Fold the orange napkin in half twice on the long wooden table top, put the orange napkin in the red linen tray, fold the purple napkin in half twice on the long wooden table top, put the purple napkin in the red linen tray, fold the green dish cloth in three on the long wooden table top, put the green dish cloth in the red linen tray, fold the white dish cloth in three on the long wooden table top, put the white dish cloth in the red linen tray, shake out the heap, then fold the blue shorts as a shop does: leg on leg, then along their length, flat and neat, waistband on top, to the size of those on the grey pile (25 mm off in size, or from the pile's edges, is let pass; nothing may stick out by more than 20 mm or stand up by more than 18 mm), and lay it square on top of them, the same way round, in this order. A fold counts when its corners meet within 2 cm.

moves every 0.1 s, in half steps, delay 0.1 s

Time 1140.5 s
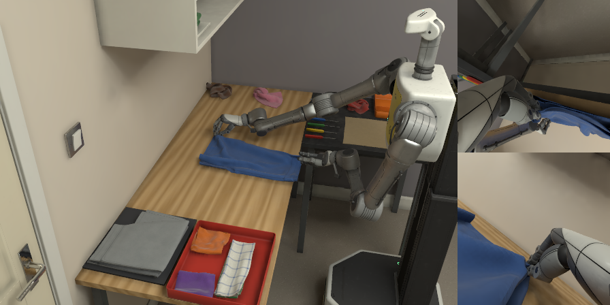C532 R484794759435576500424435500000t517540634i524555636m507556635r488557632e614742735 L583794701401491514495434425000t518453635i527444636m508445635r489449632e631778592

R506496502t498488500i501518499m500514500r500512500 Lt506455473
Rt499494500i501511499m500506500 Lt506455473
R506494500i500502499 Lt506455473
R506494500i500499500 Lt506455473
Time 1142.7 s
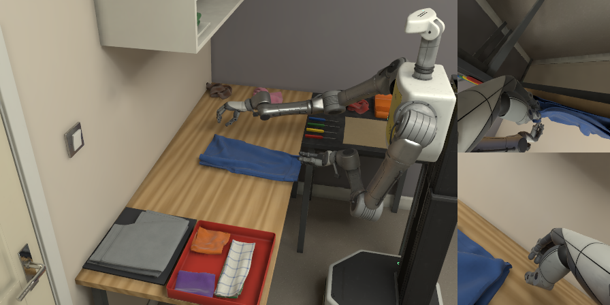C532 R495779767456589508412455515026t515530634i525572635m506572635r488572632e626743748 L583794701401491514495434425000t518453635i527444636m508445635r489449632e631778592

R526452490498504482500 Lt506455473
R526458488496502484500e504470532 Lt506455473
R526460484496502484500e504468530 Lt506455473
R526460480496500484500 Lt506455473
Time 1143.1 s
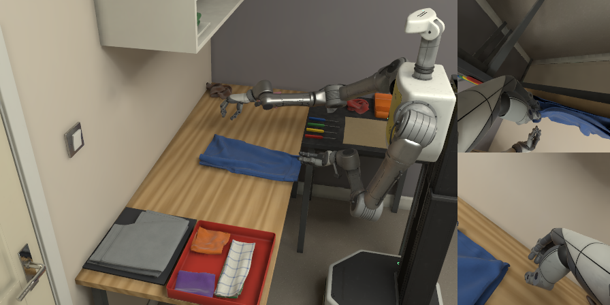C532 R500770765467594507408466518026t515530634i525572635m506572635r488572632e629738755 L583794701401491514495434425000t518453635i527444636m508445635r489449632e631778592

R526460478496500484500 Lt506455473
R526462474496500484500 Lt506455473
R526462472498502484500 Lt506455473
R524462466498502484500 Lt506455473
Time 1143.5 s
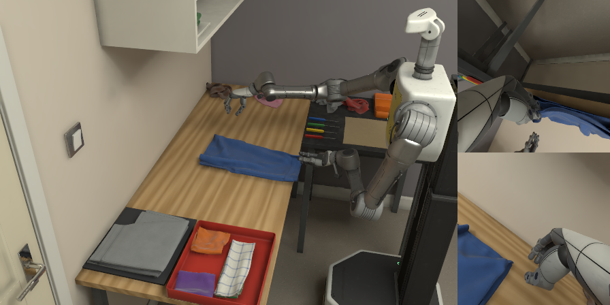C532 R506763761477597505405477520026t515530634i525572635m506572635r488572632e629733759 L583794701401491514495434425000t518453635i527444636m508445635r489449632e631778592

R524464464496502484500 Lt506455473
R526466462496500484500 Lt506455473
R526466460496500484500 Lt506455473
R526468456496502484500 Lt506455473
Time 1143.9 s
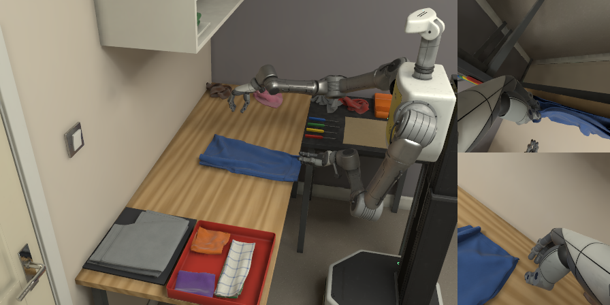C532 R512756753488599503403488522026t515530634i525572635m506572635r488572632e628730760 L583794701401491514495434425000t518453635i527444636m508445635r489449632e631778592

R526470454496502484500 Lt506455473
R526472450496500484500 Lt506455473
R526472448496500484500 Lt506455473
R526476448496502484500 Lt506455473
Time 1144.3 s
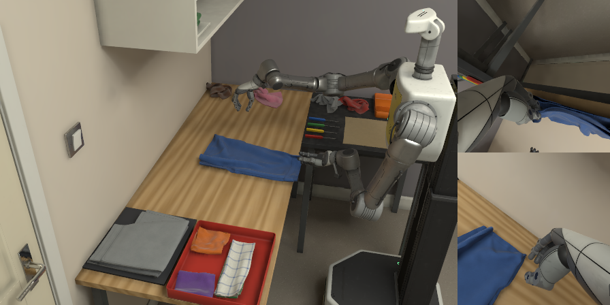C532 R518750743499600500403499523026t515530634i525572635m506572635r488572632e625727760 L583794701401491514495434425000t518453635i527444636m508445635r489449632e631778592

R524478452498502486500 Lt506455473
R520484458498500488500 Lt506455473
R514488468498500490500 Lt506455473
R508492480 Lt506455473
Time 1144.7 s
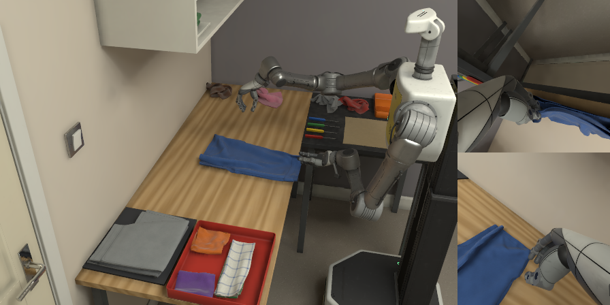C532 R523747735507600499403507524026t515530634i525572635m506572635r488572632e622726758 L583794701401491514495434425000t518453635i527444636m508445635r489449632e631778592

Lt506455473
Lt506455473
Lt506455473
Lt506455473
R502498496 Lt506455473
Lt506455473
R500500496 Lt506455473
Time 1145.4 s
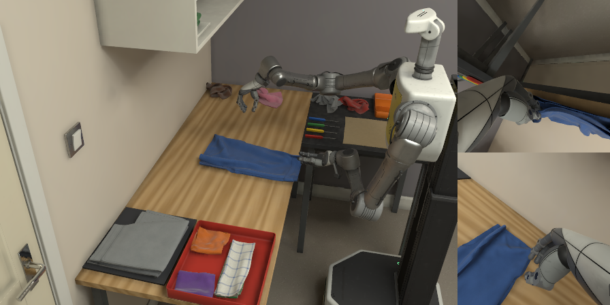C532 R523747734508600498403508524026t515530634i525572635m506572635r488572632e621726758 L583794701401491514495434425000t518453635i527444636m508445635r489449632e631778592

Lt506455473
R500498498 Lt506455473
Lt506455473
Lt506455473
R500498496t499497500i500503500m500503500r500503500 Lt506455473
R494502492t499493500i500506500m500506500r500507500 Lt506455473
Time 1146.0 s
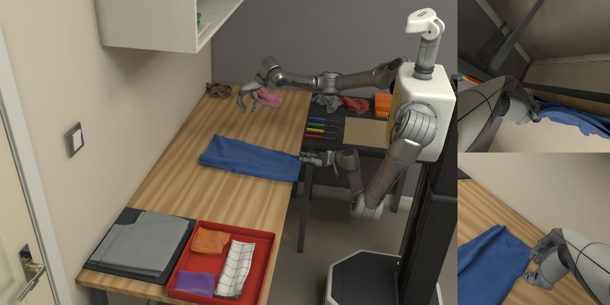C532 R523747734508600498403508524026t515530634i525572635m506572635r488572632e621726758 L583794701401491514495434425000t518453635i527444636m508445635r489449632e631778592

R486508486t498490500i500509500m500509500r500510500 Lt506455473
R476516480500500502500t498489500i500511500m500511500r500511500 Lt506455473
R470520474500500504500t498489500i500511500m500511500r500511500 Lt506455473
R466524472502500504500t498489500i500511500m500511500r500511500 Lt506455473
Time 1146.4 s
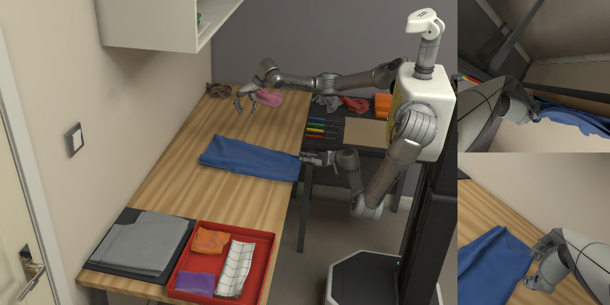C532 R519750732508600498403508524049t513519634i525583635m506583635r488584632e618727754 L583794701401491514495434425000t518453635i527444636m508445635r489449632e631778592

R464528470502500504500t499491500i500509500m500509500r500509500 Lt506455473
R466530470502500504500t499494500i500506500m500506500 Lt506455473
R466530472500500506500 Lt506455473
R466532472500500506500 Lt506455473
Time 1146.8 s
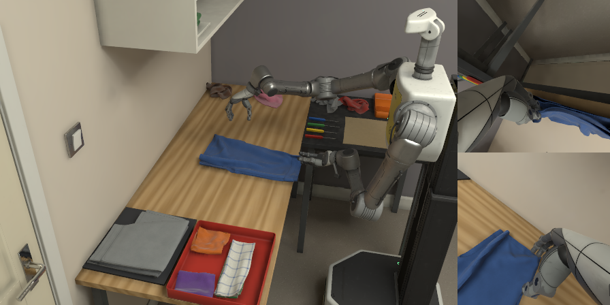C532 R511756726506600499403506524069t512508634i525594635m506594635r488594632e613729747 L583794701401491514495434425000t518453635i527444636m508445635r489449632e631778592

R468532472502500506500 Lt506455473
R468534472 Lt506455473
R468534472502500506500 Lt506455473
R468534476 Lt506455473
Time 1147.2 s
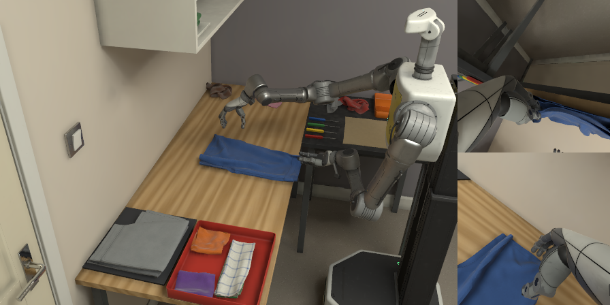C532 R503764721503600500403503524071t512508634i525594635m506594635r488594632e609731740 L583794701401491514495434425000t518453635i527444636m508445635r489449632e631778592

R472538476500500504500 Lt506455473
R472538476500500504500 Lt506455473
R472538476 Lt506455473
R474540476502500504500 Lt506455473
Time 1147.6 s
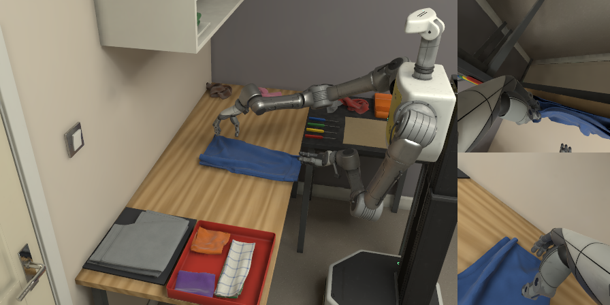C532 R496772716501600500403501524071t512508634i525594635m506594635r488594632e605732733 L583794701401491514495434425000t518453635i527444636m508445635r489449632e631778592

R476540478 Lt506455473
R478538480 Lt506455473
R482534484e484498470 Lt506455473
R488526486e488496478 Lt506455473
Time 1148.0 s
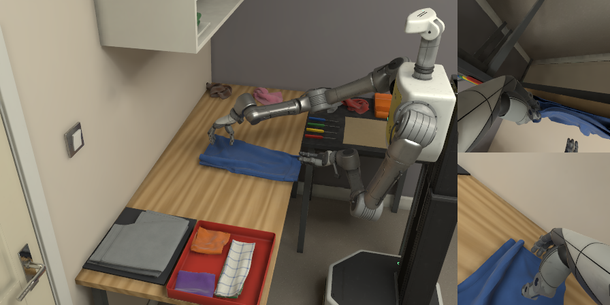C532 R490781712500600500403500524071t512508634i525594635m506594635r488594632e602733725 L583794701401491514495434425000t518453635i527444636m508445635r489449632e631778592

R492516492 Lt506455473
R496506494 Lt506455473
R500500498500500502500 Lt506455473
R502496498 Lt506455473
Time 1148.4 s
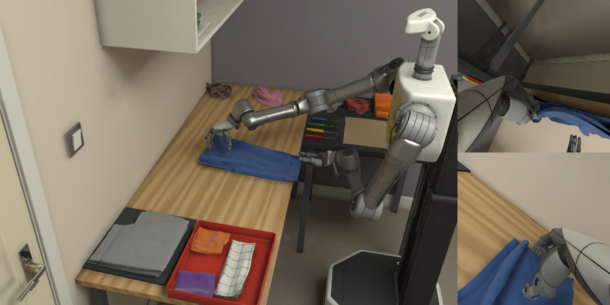C532 R488785711499600500403499524071t512508634i525594635m506594635r488594632e601732723 L583794701401491514495434425000t518453635i527444636m508445635r489449632e631778592

Lt506455473
Lt506455473
Rt499497500i498504500m500492498r500497499 Lt506455473
Rt499491501i496510501m499475487r499477493 Lt506455473
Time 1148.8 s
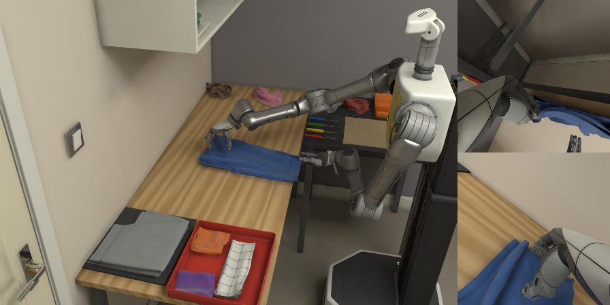C532 R488784711499600500403499524071t511507634i525595635m506592635r488594631e601733724 L583794701401491514495434425000t518453635i527444636m508445635r489449632e631778592

Rt498486500i493515500m499457463r499458474 Lt506455473
Rt498486498i493513498m500465455r501455450 Lt506455473
Rm501481462r503475452 Lt506455473
Ri498503499r502492472 Lt506455473
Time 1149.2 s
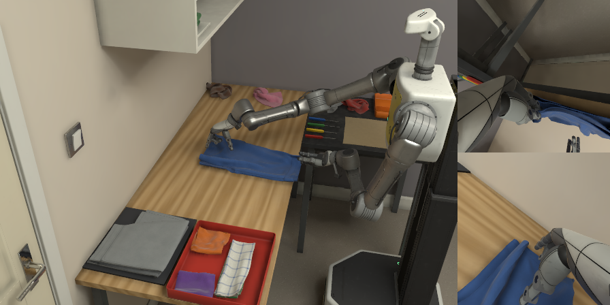C532 R488784711499600500403499524072t509491633i517611634m506548588r489544584e601733724 L583794701401491514495434425000t518453635i527444636m508445635r489449632e631778592

Rm501498493r500499491 Lt506455473
Rm500500497r500500495 Lt506455473
Lt506455473
R504498496t501506501i500497501 Lt506455473
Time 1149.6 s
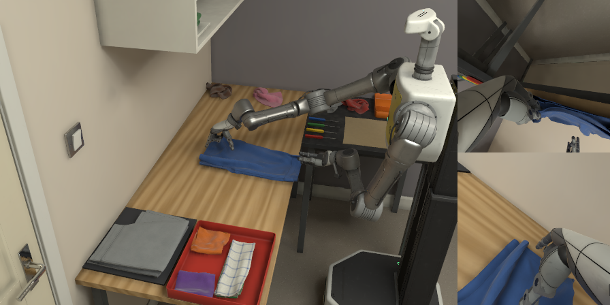C532 R488784711499600500403499524074t509490633i516612634m506547580r489543572e601733724 L583794701401491514495434425000t518453635i527444636m508445635r489449632e631778592

R506498490500502500500t501510501i500494501 Lt506455473
R510498486500504500500t502512501i500491501 Lt506455473
R514498478500506500500t501506500i500491500 Lt506455473
R518500474500508500500t501505500i500495500 Lt506455473
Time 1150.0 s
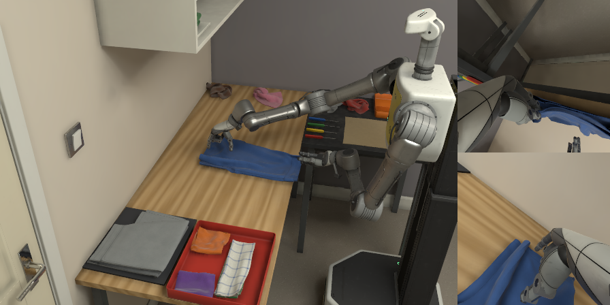C532 R490784708499600500404499527057t511502634i516602635m506547580r489544572e602734723 L583794701401491514495434425000t518453635i527444636m508445635r489449632e631778592

R520502470500510500500i500495500 Lt506455473
R520502470500510500500t500506501i500496501 Lt506455473
R518502468502510500500t500501500i500499500 Lt506455473
R516504468502508500500t500499500i500500499 Lt506455473
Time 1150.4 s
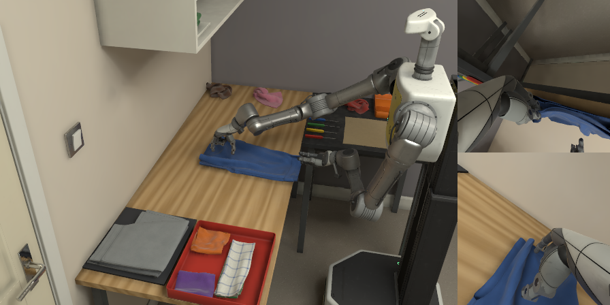C532 R494785702498600501406498534050t511506634i516598636m506547580r489544572e603738721 L583794701401491514495434425000t518453635i527444636m508445635r489449632e631778592

R514508470500508500500 Lt506455473
R514508474500510500500t500499500 Lt506455473
R512508474500508500500i500500501 Lt506455473
R510508476500506500500 Lt506455473
